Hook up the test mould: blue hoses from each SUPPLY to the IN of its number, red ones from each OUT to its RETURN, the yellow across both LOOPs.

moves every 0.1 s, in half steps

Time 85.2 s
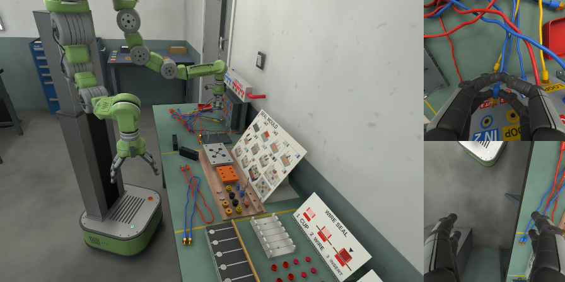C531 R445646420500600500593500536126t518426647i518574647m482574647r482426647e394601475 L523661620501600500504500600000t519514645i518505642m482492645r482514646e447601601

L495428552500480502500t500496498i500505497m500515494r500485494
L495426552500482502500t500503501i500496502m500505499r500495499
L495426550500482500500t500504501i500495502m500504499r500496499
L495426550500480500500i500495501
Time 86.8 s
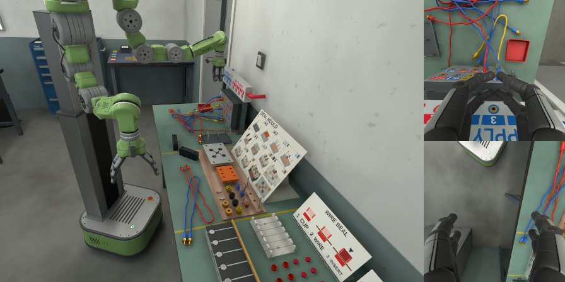C531 R445646420500600500593500536126t518426647i518574647m482574647r482426647e394601475 L521627644500600501473500596006t518512647i518491646m482490646r482510647e452582612

L495544458510516503500t500507500
L494558443512520503500
L498568436514524503500
L502572434516526501500
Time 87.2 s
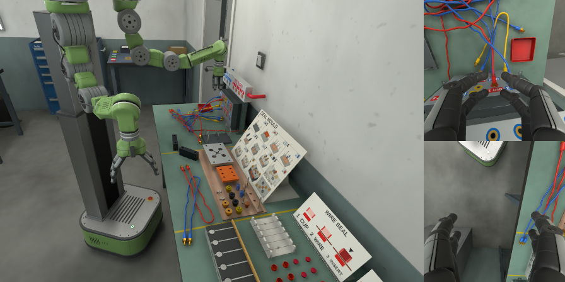C531 R444646420500600500593500536126t518426647i518574647m482574647r482426647e394601475 L521639634499600509488491599022t518519647i518481646m482481646r482519647e449593604

L504576436518526501500
L506578442516524499500
L506586462516524499500
L505592484514522497500
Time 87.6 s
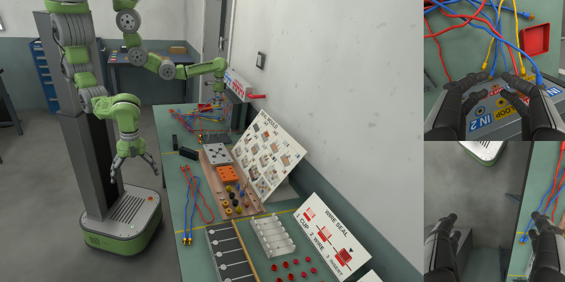C531 R444646419500600500593500536126t518426647i518574647m482574647r482426647e394601475 L522658622501597522507478597022t518519647i518481647m482481646r482519647e446603596

L506590502512518497500
L507578512510514497500
L505556514504508498500
L503534512500504498500
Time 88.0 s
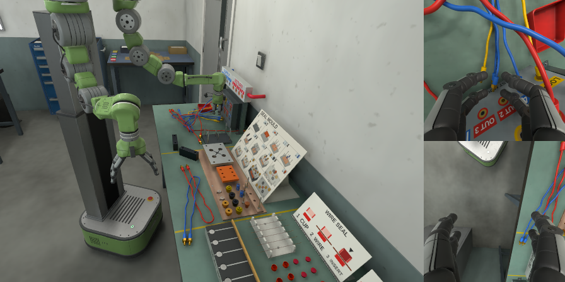C531 R444646420500600500593500536126t518426647i518574647m482574647r482426647e394601475 L524675623505596529517471594022t518519647i518481647m482481646r482519647e445607595

L501514508
hold
hold
hold
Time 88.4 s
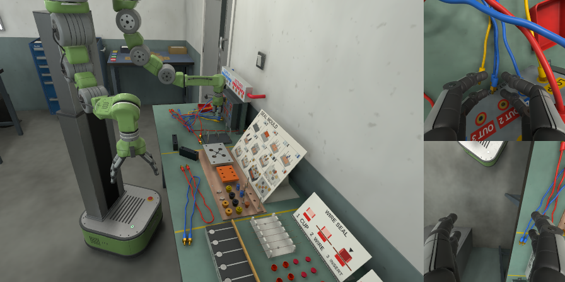C531 R444646420500600500593500536126t518426647i518574647m482574647r482426647e394601475 L525677624505596529518471594022t518519647i518481647m482481646r482519647e445607595

L500514506
L501530510
L501532510
L499528510
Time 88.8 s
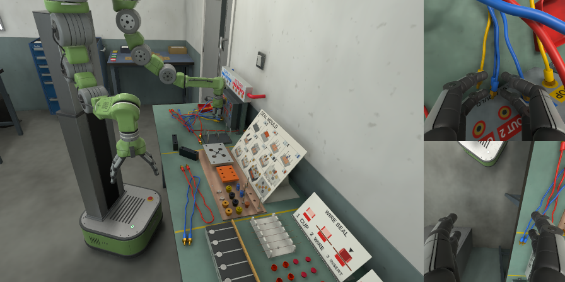C531 R444646420500600500593500536126t518426647i518574647m482574647r482426647e394601475 L525681626505596528518471594022t518519647i518481647m482481646r482519647e447607596

L497524508
L500516506
L498512504
hold
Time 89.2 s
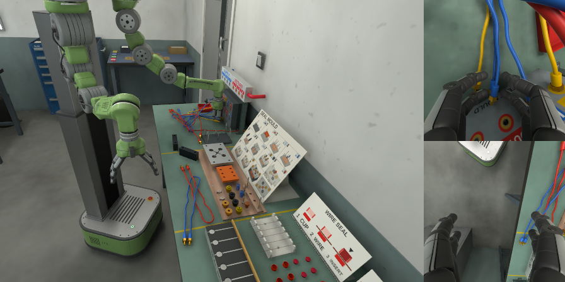C531 R444646419500600500593500536126t518426647i518574647m482574647r482426647e394601475 L525685627506595529517470594022t518519646i518481646m482481646r482519647e448607597

hold
hold
L500506504494500508500
L500506504489500515500
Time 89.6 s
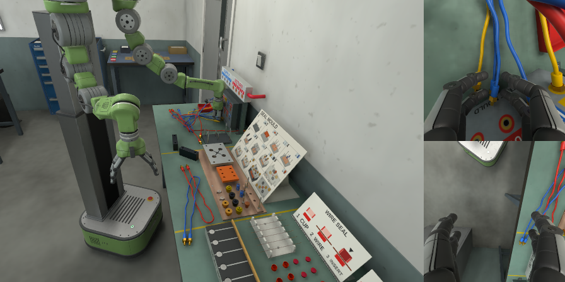C531 R444646419500600500593500536126t518426647i518574647m482574647r482426647e394601475 L525685627504596528518472594022t519519646i518481646m482481646r482519647e450606597

L500504504489500511500
hold
L502506504
Lt500501501
Lt500498501i500502500m500502500r500497500
Lt500496500i500504500m500504500r500495500
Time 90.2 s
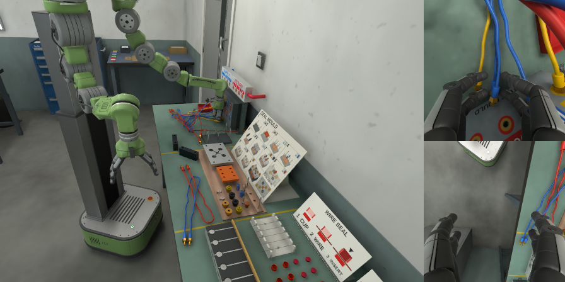C531 R444646419500600500593500536126t518426647i518574647m482574647r482426647e394601475 L525685627499597525518475595022t519519647i518481646m482481646r482518647e453604598

Lt500495500r500495500
Lt500494500i500505500m500504500r500495500
Lt500495500i500504500m500504500r500495500
Lt500495500i500504500m500504500r500495500
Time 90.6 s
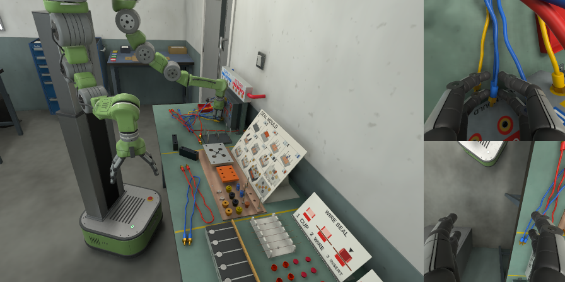C531 R444646419500600500593500536126t518426647i518574647m482574647r482426647e394601475 L525685627499597525518475595012t519514647i518485646m482485646r482513647e453604598

Lt500494500i500505500m500499500r500500499
Lt500495500i500505500m500499500r500500499
Lt500494500i500505500
Lt500494500i500505500
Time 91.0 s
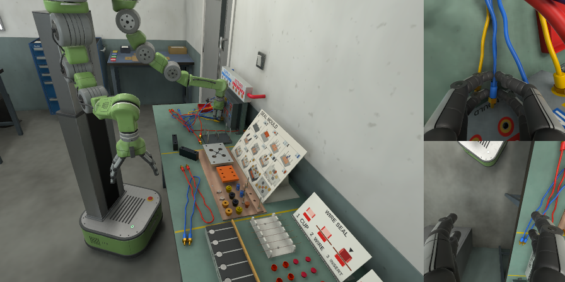C531 R444646419500600500593500536126t518426647i518574647m482574647r482426647e394601475 L525686627499597525519476595000t519507647i518491647m482484647r482512646e453604598

L498498500t500494500i500505500
L494486496t500494499i500506500
L489474491i500507499
L485470487i500509498
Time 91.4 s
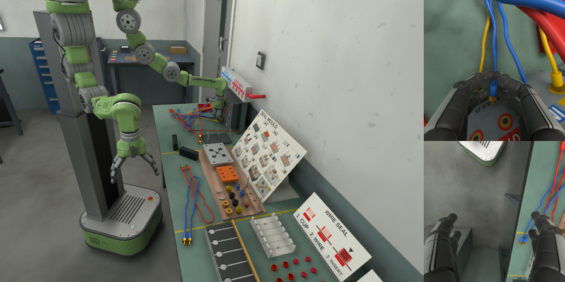C531 R445646420500600500593500536126t518426647i518574647m482574647r482426647e394601475 L524684626499597524519477595000t519504648i518492648m482484647r482513646e451605598

L485474489500502502500t500488494i500516492m500514495r500487495
L490484493t500479488i500529482m500527487r500475487
Lt500472482i500538473m500534480r500467480
Lt500476484m500526484r500474484
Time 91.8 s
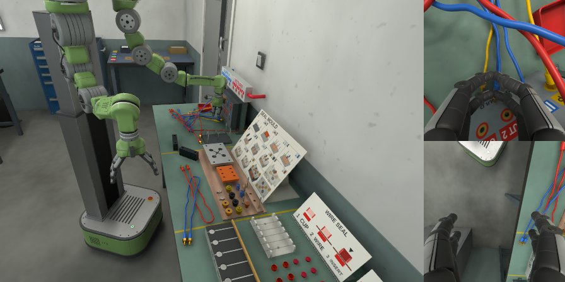C531 R444646420500600500593500536126t518426647i518574647m482574647r482426647e394601475 L522680625498597524520477595000t519503647i518493648m482494643r482504643e449605597

Lt500477484i500537474
hold
Lt500483489i500529482m500518491r500483491
L490498493502500498500t500486490i500525484m500515492r500486492
